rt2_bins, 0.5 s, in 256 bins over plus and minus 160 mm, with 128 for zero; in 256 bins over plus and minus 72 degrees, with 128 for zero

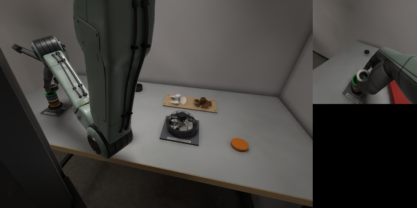R 81 566 994, -32 37 -87, 76 65 0, 25, tips 20 25 149, 20 83 150, 8 54 76, -13 51 67. Base. Camera -69 -213 1312, 62 57 -54, 69 -73 1

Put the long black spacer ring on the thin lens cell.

0 119 139 117 127 129 128 234 128 128 128 128 128 128 128 128 128 128 128 128 128 128 128
